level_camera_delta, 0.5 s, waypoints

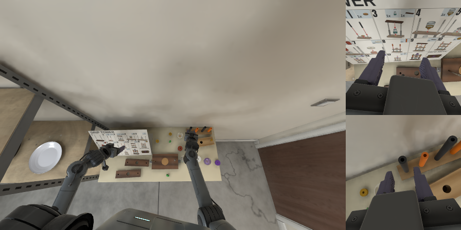R 146 910 256, 13 74 66, 98 0 -19, 40. L -383 821 124, 8 91 41, 98 0 -19, 71. Base. Head 11 66. Camera 1065, 0 91 41, 100 0 0

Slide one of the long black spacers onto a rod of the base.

R500520500 L500520500500500500500 B500500500 E499500
